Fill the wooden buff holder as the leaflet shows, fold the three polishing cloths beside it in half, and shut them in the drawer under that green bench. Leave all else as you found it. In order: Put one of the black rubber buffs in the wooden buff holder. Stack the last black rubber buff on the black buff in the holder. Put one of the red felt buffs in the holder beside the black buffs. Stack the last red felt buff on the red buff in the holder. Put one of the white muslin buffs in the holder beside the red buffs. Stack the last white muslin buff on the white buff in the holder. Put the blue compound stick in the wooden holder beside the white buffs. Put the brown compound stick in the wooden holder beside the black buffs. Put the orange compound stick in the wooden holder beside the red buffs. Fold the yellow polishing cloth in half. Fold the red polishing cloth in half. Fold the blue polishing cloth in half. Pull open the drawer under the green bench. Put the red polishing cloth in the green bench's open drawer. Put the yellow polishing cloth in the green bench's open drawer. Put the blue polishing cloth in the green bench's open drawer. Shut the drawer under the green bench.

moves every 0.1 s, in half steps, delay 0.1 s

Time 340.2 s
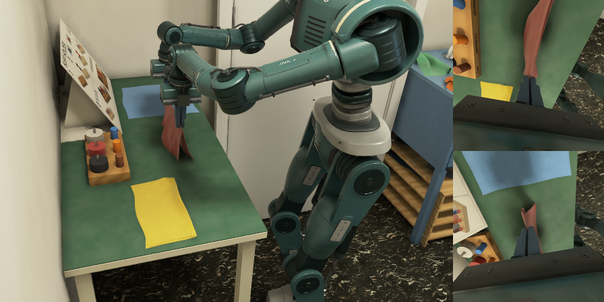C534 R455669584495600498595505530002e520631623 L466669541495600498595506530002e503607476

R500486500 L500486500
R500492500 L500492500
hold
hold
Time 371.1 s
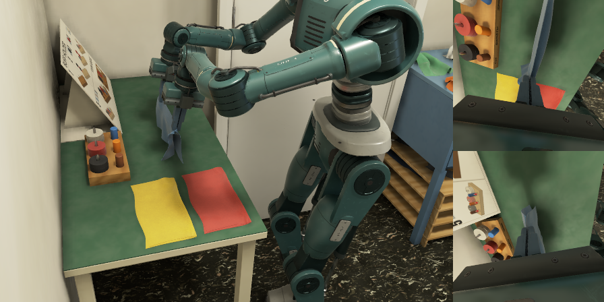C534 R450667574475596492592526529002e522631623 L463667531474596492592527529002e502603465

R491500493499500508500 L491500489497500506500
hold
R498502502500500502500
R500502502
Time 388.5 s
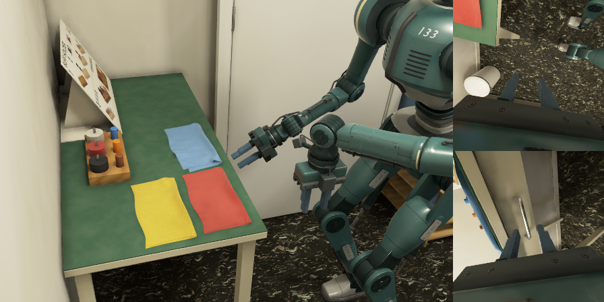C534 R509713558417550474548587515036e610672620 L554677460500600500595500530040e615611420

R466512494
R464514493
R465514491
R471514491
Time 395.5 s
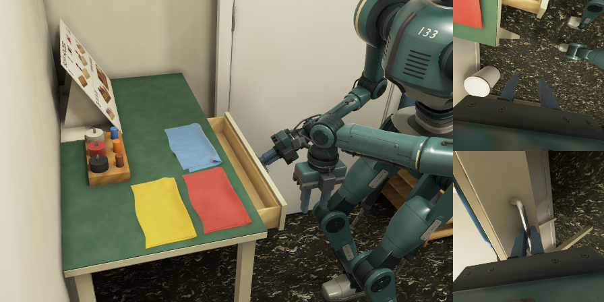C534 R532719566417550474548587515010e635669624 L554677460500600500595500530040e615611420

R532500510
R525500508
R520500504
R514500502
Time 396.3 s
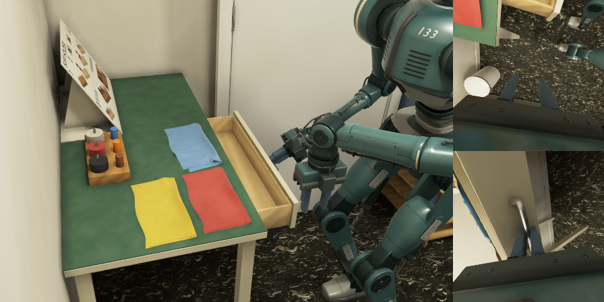C534 R539719568417550474548587515010e641667624 L554677460500600500595500530040e615611420

hold
R504500499
R508500501
R510500501
R512500502
R514500502
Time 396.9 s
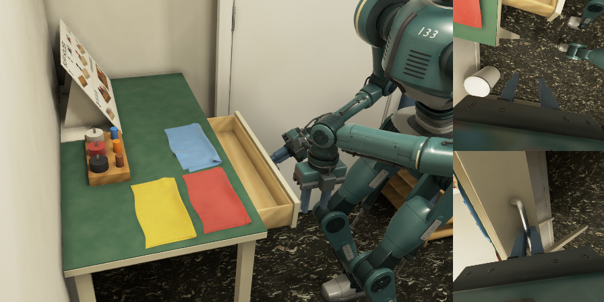C534 R540719569417550474548587515010e643666624 L554677460500600500595500530040e615611420

R514500502
R514500502
R514500502
R514500502
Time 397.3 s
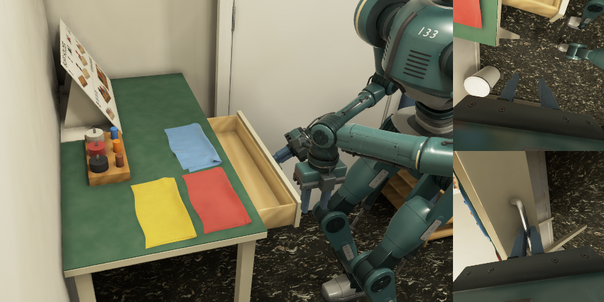C534 R542719569417550474548587515010e645665624 L554677460500600500595500530040e615611420

R516500503
R516500503
R514500502
R514500502
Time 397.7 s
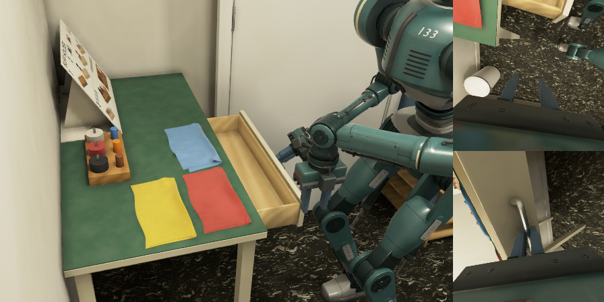C534 R545719570417550474548587515010e648664624 L554677460500600500595500530040e615611420

R514500502
R514500502
R514500502
R514500502
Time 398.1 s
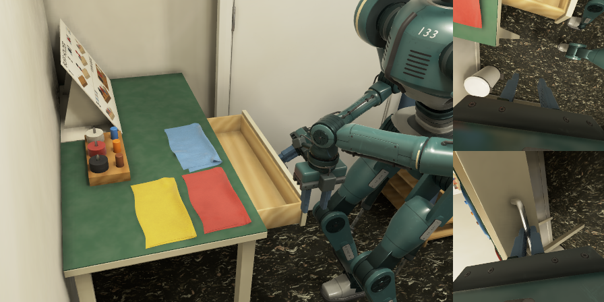C534 R547719571417550474548587515010e650663624 L554677460500600500595500530040e615611420

R514500502
R514500502
R514500502
R516502503
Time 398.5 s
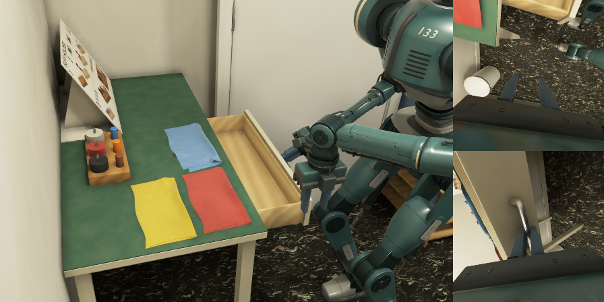C534 R550719572417550474548587515010e653662623 L554677460500600500595500530040e615611420

R516502503
R516502503
R514502502
R514502502
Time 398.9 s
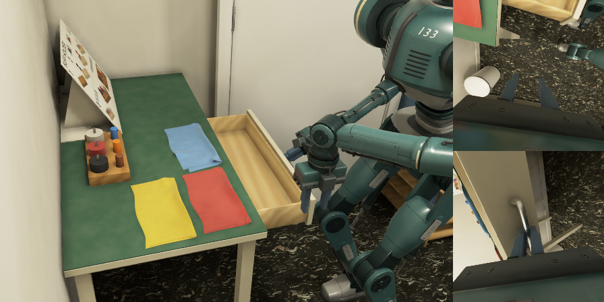C534 R552719573417550474547587515010e656661622 L554677460500600500595500530040e615611420

R512502502
R510502501
R508502501
hold
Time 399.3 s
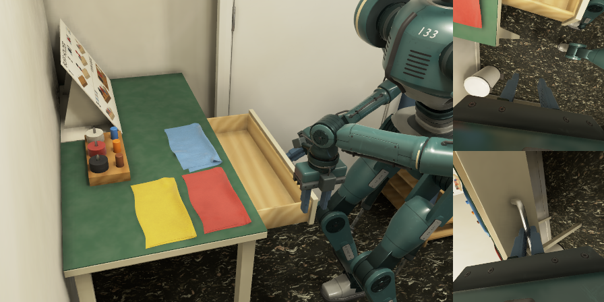C534 R554719573417550474547587515010e657660622 L554677460500600500595500530040e615611420

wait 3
R506502500
R508502501
R512502502
R512502502
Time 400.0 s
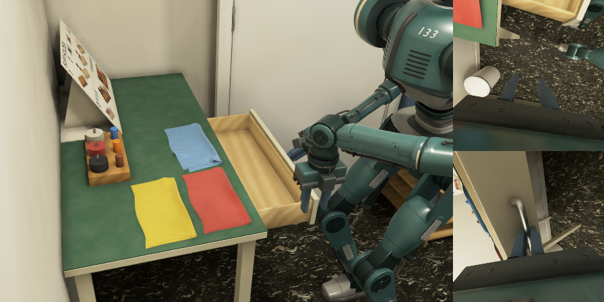C534 R554719573417550474547587515010e659659621 L554677460500600500595500530040e615611420

R514502502
R512502502
hold
hold
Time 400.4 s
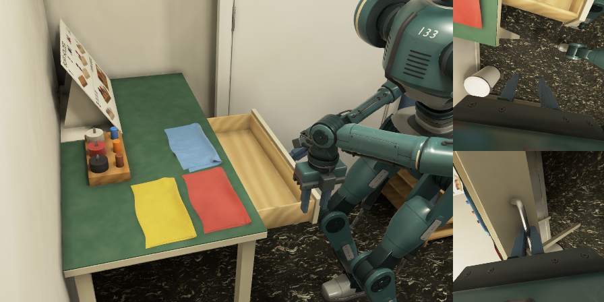C534 R556719574417550474547587515010e660658620 L554677460500600500595500530040e615611420

hold
R503502499500500500524
hold
hold
hold
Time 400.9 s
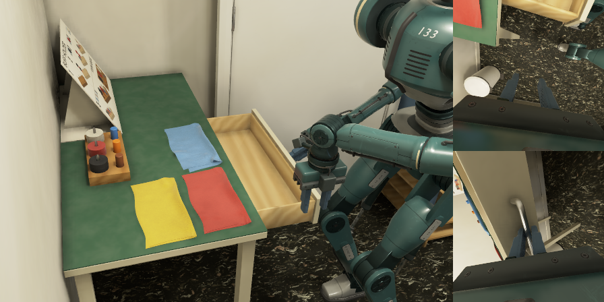C534 R557719574417550474547587515023e661658620 L554677460500600500595500530040e616611420

hold
hold
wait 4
R500502500
hold
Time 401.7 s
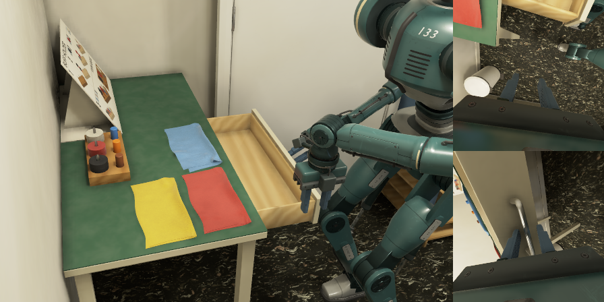C534 R557720574417550474547587515034e661658620 L554677460500600500595500530040e615611420

hold
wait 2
Re488500524
Re476500543
R499500502e467500552
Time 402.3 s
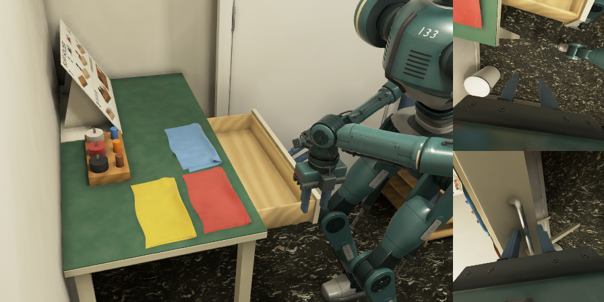C534 R557720574417550474547587515034e658658624 L554678460500600500595500530040e615611420

Re460498554 Le498492499
Re450498558
Re444498558
Re439496554
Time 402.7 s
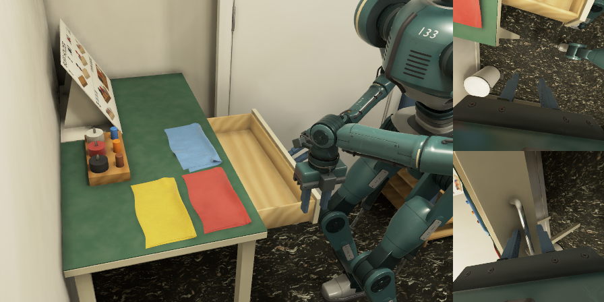C534 R557720574417550474547587515034e648658636 L554678460500600500595500530040e615610419

R497500501e434494550
Re429492547
Re426492542
Re428492534
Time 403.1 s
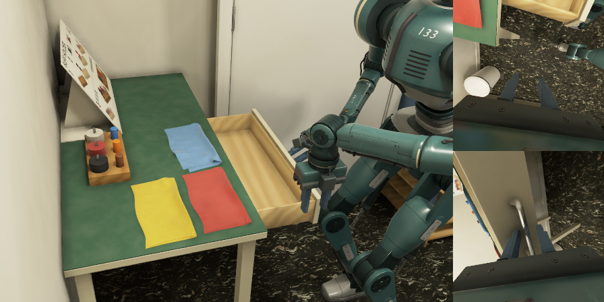C534 R556720574417550474547587515034e634656646 L554677460500600500595500530040e615610419

Re428492528
Re428490523
R499500502e429490517
Re431490512
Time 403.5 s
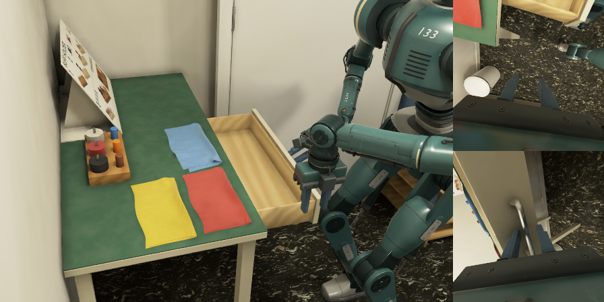C534 R557720574417550474547587515034e618654651 L554677460500600500595500530040e615610419

R499500502501500498500e449490509 L499500502
R499498504504500495500e475492507
R502496507503500490500e489490509 L499500504
R503496511504500489500 L498500506
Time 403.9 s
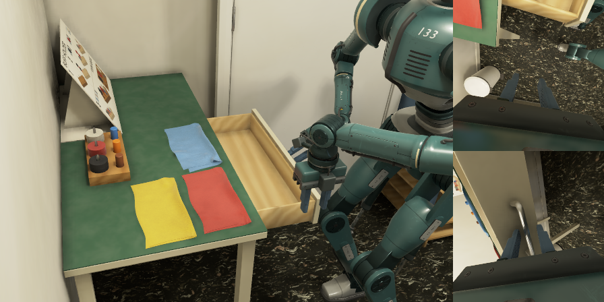C534 R557719574419552475550585516034e611652653 L554677461500600500595500530040e615610420

R502494513505500485500 L497500510
R503490516505500483500 L496500511
R508484521507500479500 L496500511
R514476528508500475500 L496500513499500502500
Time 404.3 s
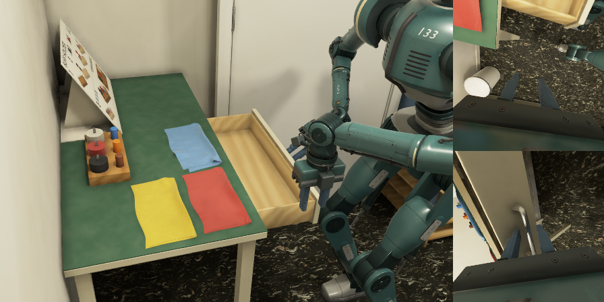C534 R558718578425562477559578519034e608647657 L553677463500600500595500530040e613610421

R515464526508500475500 L496500513
R509454518507500479500 L497500516
R501446504505500483500 L497500516
R494440494504500487500 L495500515
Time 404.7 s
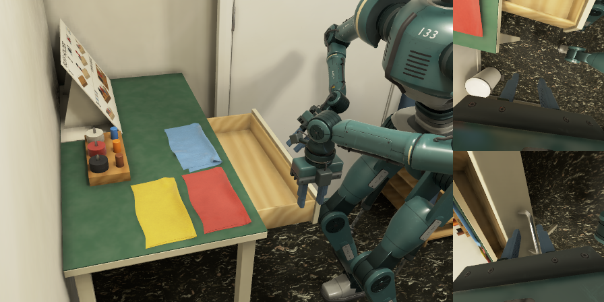C534 R560709582437575480572566523034e602638662 L552677466499600499595501530040e611611422

R487438488504500489500 L496500513501500503500
R485438487504500489500 L496500513
R481444479504502487500 L495500515
R475454467504502487500 L495500515
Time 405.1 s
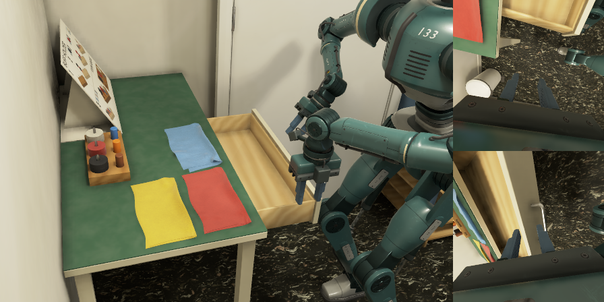C534 R558696580444581483577558525034e595636662 L551677469498600500595502530040e610611423

R472464457502500486500 L496500513
R468466454503500484500 L496498513499500502500
R469470452505500485500 L495498515
R467470452505500485500e443536436 L495500515
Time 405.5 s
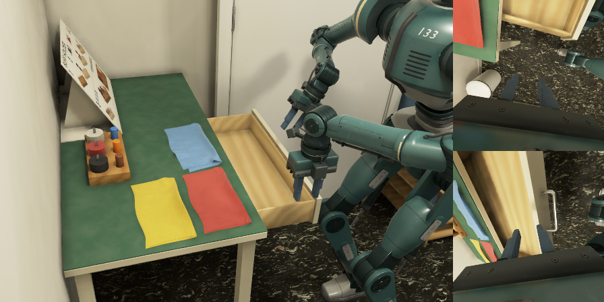C534 R551688571454587485583549526034e587646651 L551677472497600500595503530040e608611424

R467472452505500485500e438524436 L496500513
R467472452504500487500e442522431 L496500513
R470478449504500487500e450524427 L495500515499502502500
R473484445504500489503 L495500515
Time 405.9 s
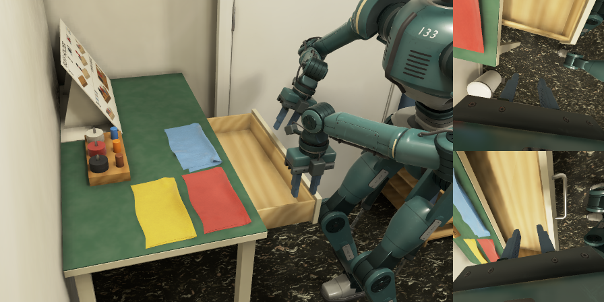C534 R544682560463592489588539528034e575651637 L549677475497600499595503530040e606612426

R473490441504500489500 L495500515
R473494441503500490503 L496500513
R473494441501500490500 L495500515
R475494442501500490500 L495500515499500502500
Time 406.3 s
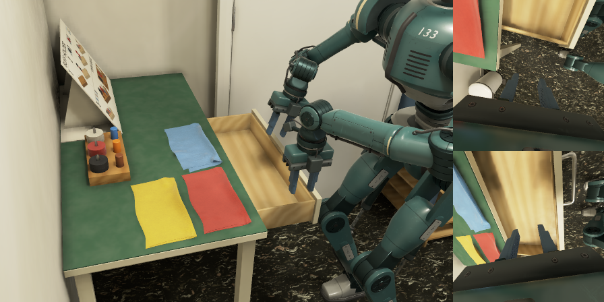C534 R538680548471595491591530529038e566653620 L548677478496600499596504529040e603612428

R476494444503500490500 L496500513
R479494453502500492500 L498500512
R482496463502500494500 L497500510
R486498470501500496500e482488471 L498500508
